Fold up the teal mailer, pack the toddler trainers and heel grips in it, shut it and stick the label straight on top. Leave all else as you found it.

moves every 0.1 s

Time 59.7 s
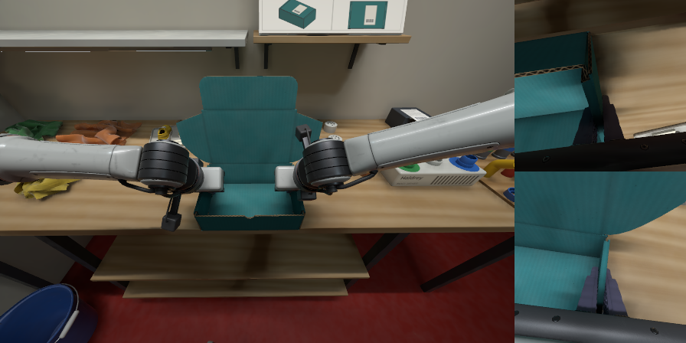C542 R526598343500580560600500501009e588508282 L466598342500580559400500499010e391536295 E508542

R500500535517500501508 L500500537518500500500
R499500522510499500500 L500500523511499500500
R499501509504499500500
L500500503
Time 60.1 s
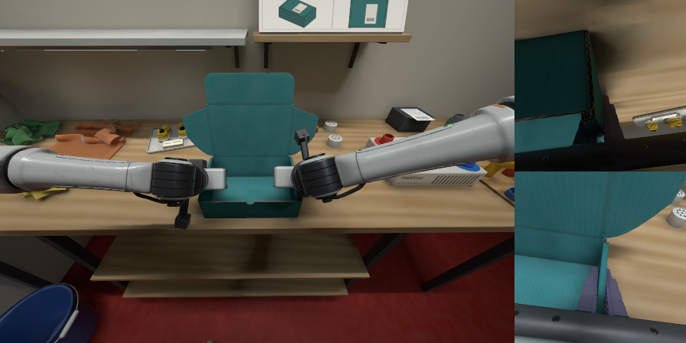C542 R526598353500570571600500500009e587512284 L466598352500570572400500499009e392539296 E508542

L500500502500500500500
hold
hold
B501500500
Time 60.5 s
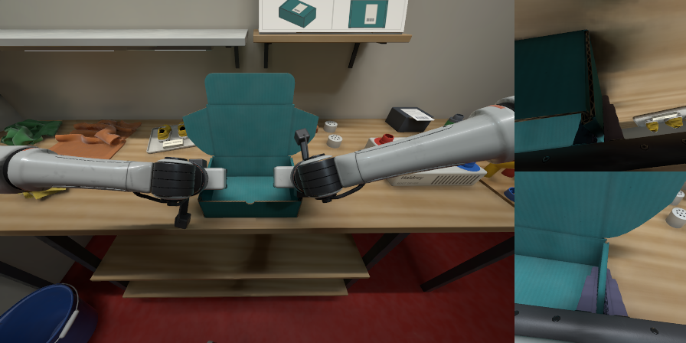C542 R526598353500570571600500500009e587512284 L466598353500570572400500500009e392539295 E508542

B510500500
B523500500
R500502502 B533500500
B533500500
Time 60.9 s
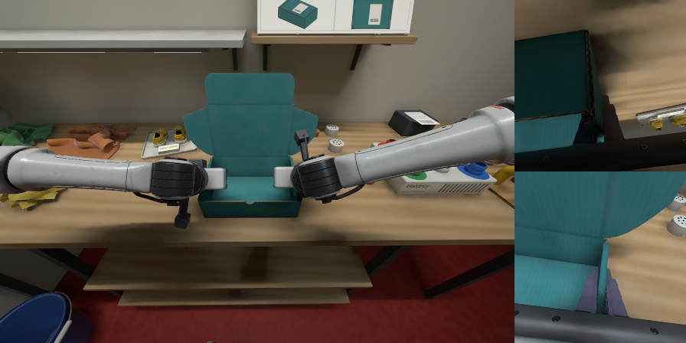C542 R526598353500570572600500500009e587512285 L466598353500570572400500500009e392539295 E508542

B520500500
hold
hold
hold
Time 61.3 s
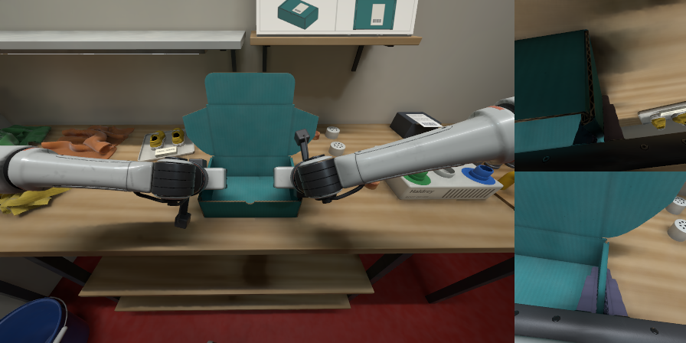C542 R526598353500570572600500500009e587512285 L466598353500570572400500500009e392539296 E508542

hold
hold
R500500500501500500500 L500500500501500500500
R500501502505500500500 L500501501505500500500
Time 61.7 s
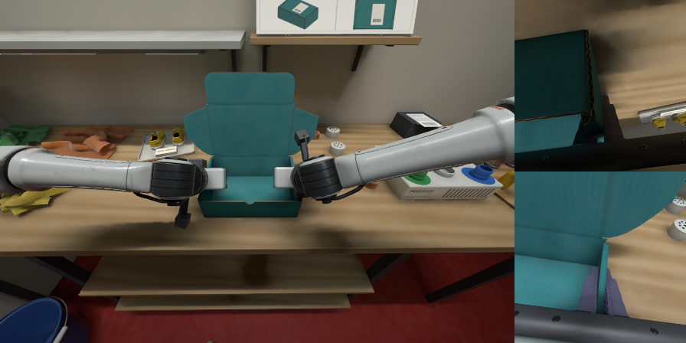C542 R526598353500569572600500500009e587512285 L466598353500569573400500500009e392539295 E508542

R500503503509499500500 L500502503509499500500
R500507502509499500500 L500505503509499500500
R500510501507499500500 L500509502507500500500
R500512500506499500500 L500512501507500500500
